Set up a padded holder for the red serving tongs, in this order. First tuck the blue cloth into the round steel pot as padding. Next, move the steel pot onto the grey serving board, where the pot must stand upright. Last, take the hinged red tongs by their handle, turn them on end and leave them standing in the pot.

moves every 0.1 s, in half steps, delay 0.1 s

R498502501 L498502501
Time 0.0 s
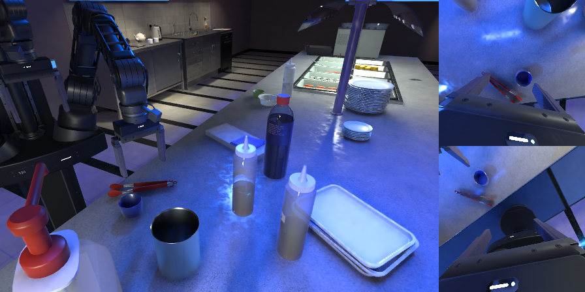C528 R375569423501600500425500434110e291497437 L445604409500600500425500434110e400510475

R495502496 L503502505500498500500
R492504489 L512504514499494498500
R483506473 L528506531499486498500
R472510456 L543510547501480497500
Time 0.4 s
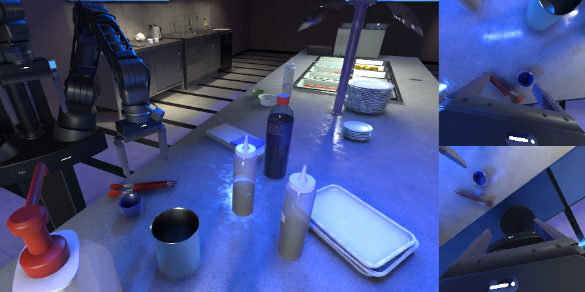C528 R373569421501600500425500434110e290497436 L447604411501600500427500432110e401510476

R462512441 L555512561500474496500
R456514430 L564514570499470494500
R463512443 L552512559500474496500
R478508467 L530508536499484498500
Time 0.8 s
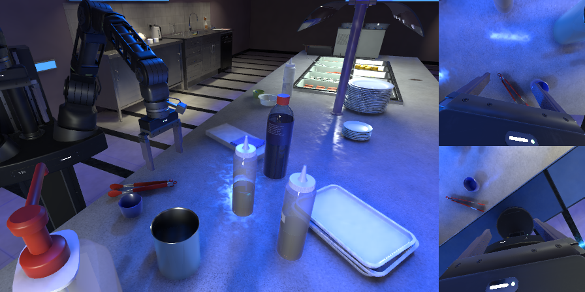C528 R365571408501600500425501434110e283498424 L460607424504600500442502418110e402510481

R488504482 L518504520499492498500
R491504487 L513504516501494497500
R490506485 L512504514501494497500
R490506485 L512504514499494498500
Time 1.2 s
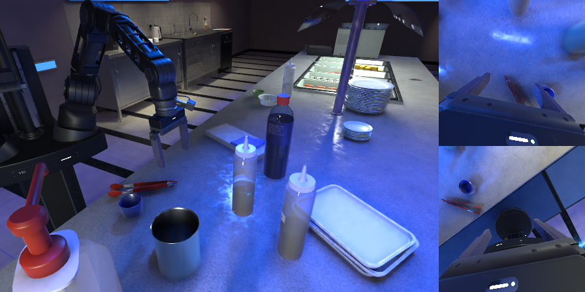C528 R362572403501600500425501434110e279500417 L464608429505600500449503414110e404510483

R490504485e493504490 L513504516500494500500
R491504487e493502495 L514504518500494500500
R490504485e492502498 L513504516499494498500
R488504486e492502498 L513504516501492497500
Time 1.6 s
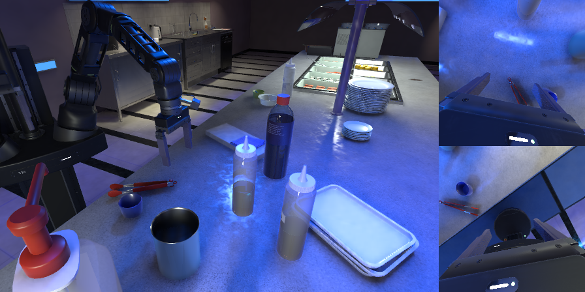C528 R361573400501600500425501434110e277501415 L467608432506600500453503412110e404510484

R479506468e486504494 L529506532501486497500
R465510444e477508492 L550512555500476496500
R459512436 L565514572499470494500
R461512439 L570514576499468494500
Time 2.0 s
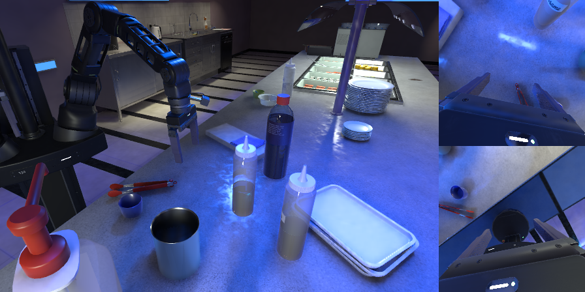C528 R354574389501600500425501434110e273502413 L477610443509600501468504405110e407511486

R470510452 L570514576499466494500
R481508469 L567516575499466494500
R490504485 L568514577499468494500
L570514576499468494500
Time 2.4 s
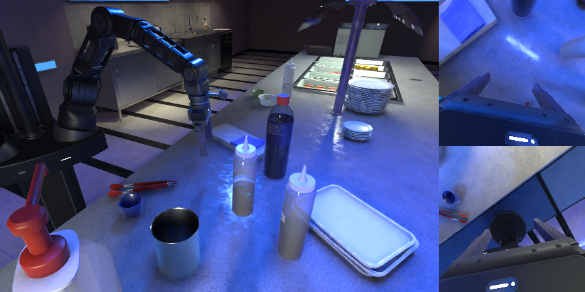C528 R350576382501600500425501434110e271503412 L493613460512599503493504400110e412515487

L570514576499466494500
L570514576499468494500
L568514577499468494500
L568516577499468494500
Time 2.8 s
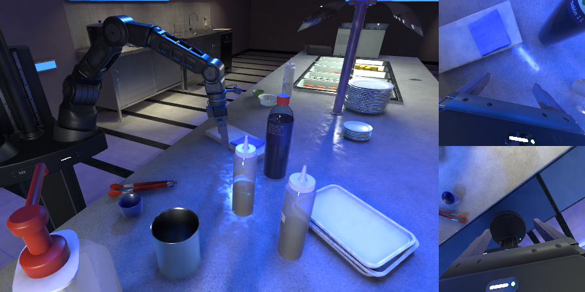C528 R350576381501600500425501434110e271503412 L507616475514599505516503401110e418520487

L567514575499468494500
L567514575499466494500
L564514570501468493500
L559514564501472493500
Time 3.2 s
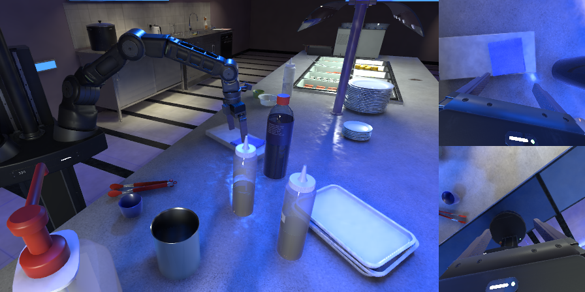C528 R350576382501600500425501434110e271503412 L522619491516598509540502409110e428531489

L544510549500480496500
L526506532499488498500
L512502514499494498500
L506502506501498497500
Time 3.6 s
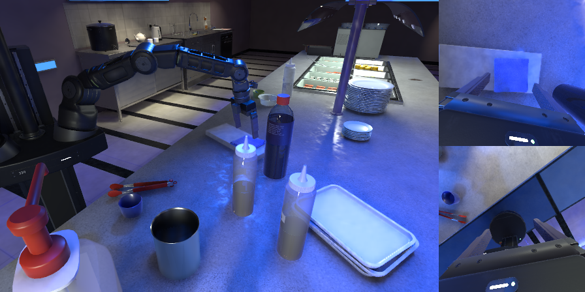C528 R350576382501600500425500434110e271503412 L530620501517598511552500415110e435543492

L502500504
L499500503
hold
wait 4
R496504500
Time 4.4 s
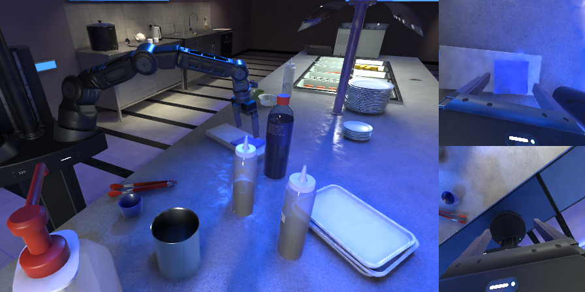C528 R350576382501600500425500434110e271503412 L531620501518598511553500415110e435544493

hold
hold
L498504501
L499510503
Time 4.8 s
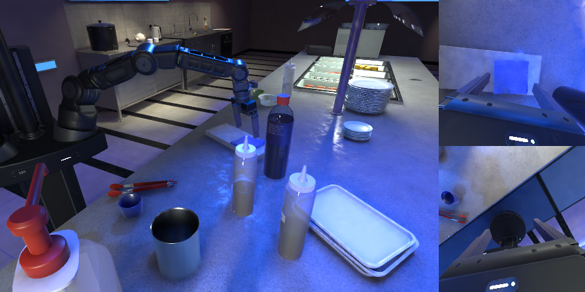C528 R349576382501600500425500434110e270503412 L531620501518598511553500415110e435544493

L502520504
L507534505501500497500
L510546506
L508548507
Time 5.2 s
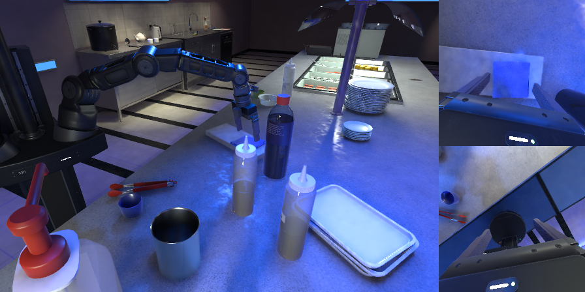C528 R349576382501600500425500434110e270503412 L532627502518598512553500415110e437547493

L508540507
L505530504
L501522502
L498514501
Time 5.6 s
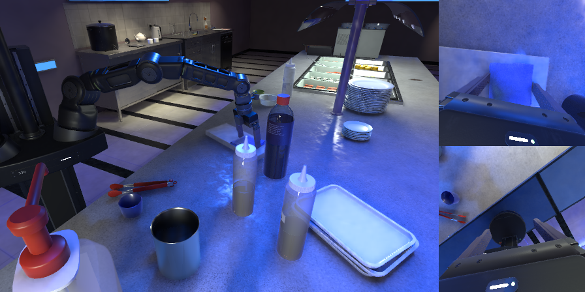C528 R349576382501600500425500434110e270503412 L534634503518598512553500415110e438552493

L498508501
hold
L498508501502500499500
hold
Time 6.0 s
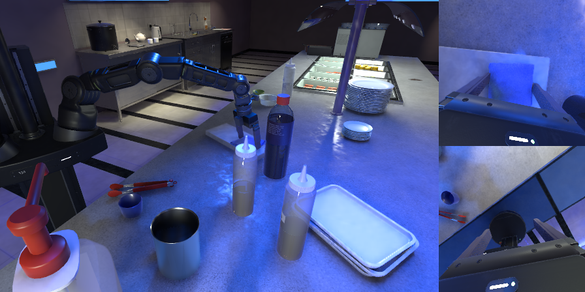C528 R349576382501600500425500434110e270503412 L534635503520597511553499415110e438551493

L498506501501500502490
L498506501501500502490
L498508501503500501490
hold
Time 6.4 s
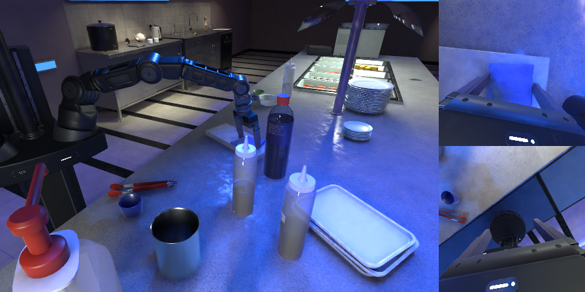C528 R349576382501600500425500434110e270503412 L534635503519597511553499415110e438552493

hold
hold
L496508502501500502490
L495508503501500502490
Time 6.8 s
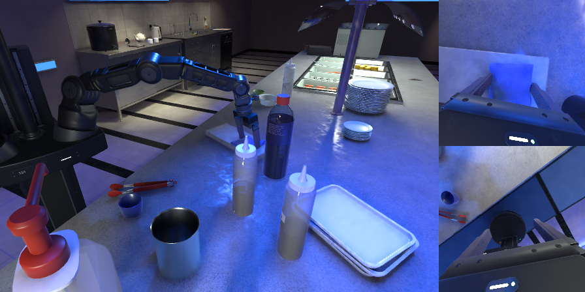C528 R349576381501600500425500434110e270503412 L534635503520597511553499415100e438552493

L495506503501500502490
L496506502503500501490
hold
L496506502501500502490
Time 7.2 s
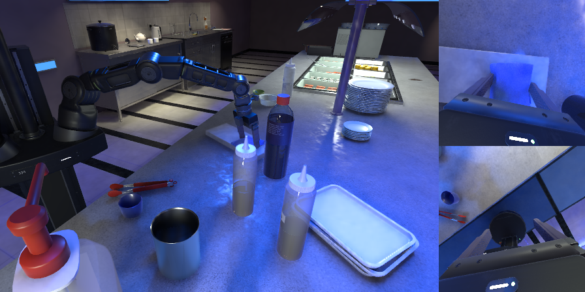C528 R349576382501600500425500434110e270503412 L534635503520597511553499415090e438551493

L495508503501500502490
L495508503501500502490
L496506502503500501490
L497506504503500501490
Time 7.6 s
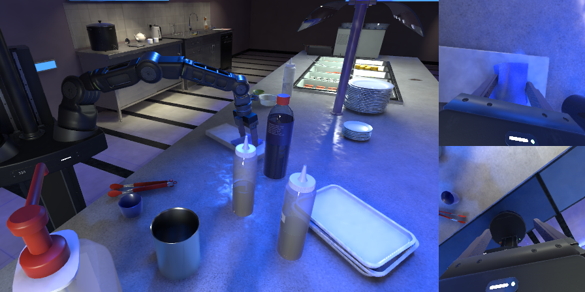C528 R349576382501600500425500434110e270503412 L534635503520597511553499415070e438551493

L497508504501500502490
L496508502501500502490
L496506502501500502490
L495508503501500502490
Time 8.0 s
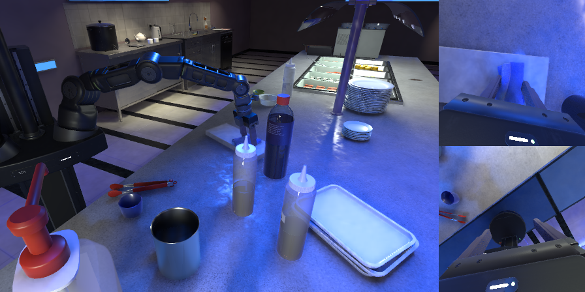C528 R349576382501600500425500434110e270503412 L534635503520597511553499415051e438552493

L496508505503500501490
L496508502503500501490
L496508502501500502490
L496508502501500502490
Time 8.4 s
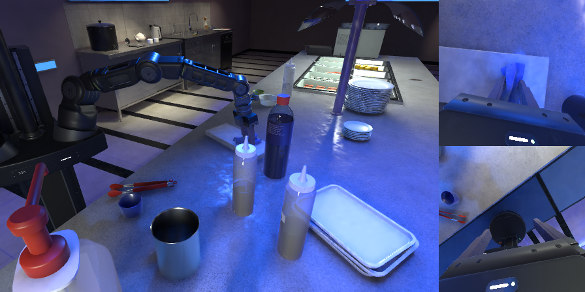C528 R349576381501600500425500434110e270503412 L534635503520597511553499415031e438552493

L496508502501500502490
L496508502501500502490
L497508504501500502490
L496508502500500500492
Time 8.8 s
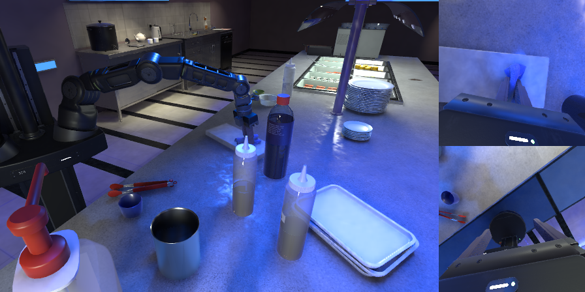C528 R349576381501600500425500434110e270503412 L534634503519597512553500415013e438552493

L496508502500500500493
L496508502501500502495
L496508502501500502495
hold
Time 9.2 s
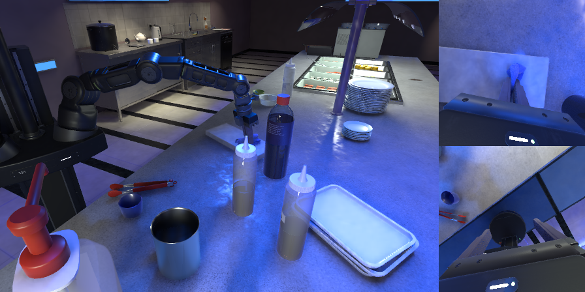C528 R349576382501600500425500434110e270503412 L534634503520597511553500415008e438552493

hold
hold
L496498500
L493486499
L490464494500502500500
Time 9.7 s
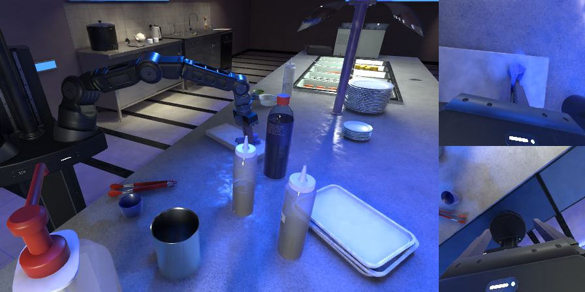C528 R349576382501600500425500434110e270503412 L534634503519597511553500415008e438551493

L486446482500506500500
L478444459502512499500
L467454438501518497500
L459464418499524498500
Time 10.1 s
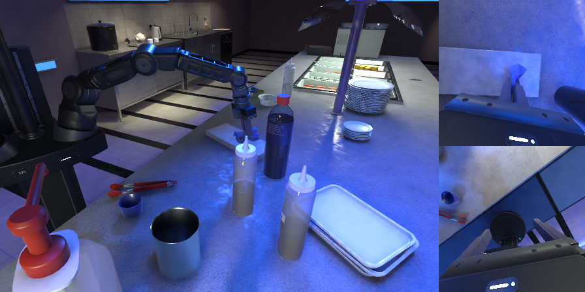C528 R349576382501600500425500434110e270503412 L531624498521597511548499412008e434542491

L455472406499528498500
L455478402501530497500
L453478403500530496500
L453478403498530496500
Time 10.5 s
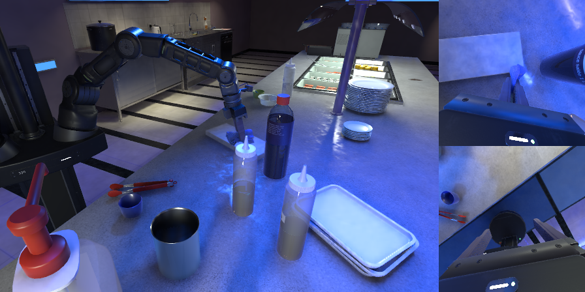C528 R349576381501600500425500434110e270503412 L522617479525597506530498405008e425528486

L453476403499530498500
L453476403499530498500
L453478403498530496500
L455478402500530496500
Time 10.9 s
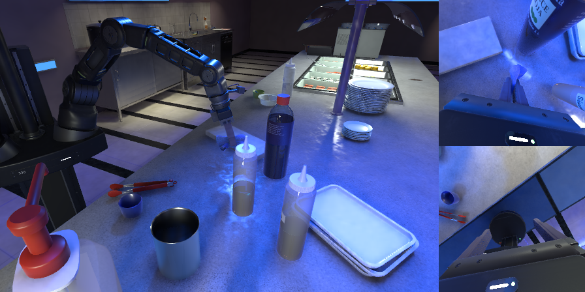C528 R349576381501600500425500434110e270503412 L512612457528596499507497400007e417520483

L455476402501530497500
L452478401499530498500
L453478403498530496500
L453478403498530496500
